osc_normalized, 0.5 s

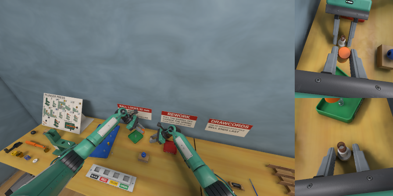R 661 41 18, 5 75 -66, 100 -7 0, 33. L 667 113 110, -7 -74 -67, -100 9 0, 23. Camera 145 12 743, 83 10 -54, 12 -99 0

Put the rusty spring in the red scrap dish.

[-0.007, -0.005, 0.191, 0.000, 0.000, 0.000, 0.38, 0.000, 0.000, 0.000, 0.000, 0.000, 0.000, 1.00]
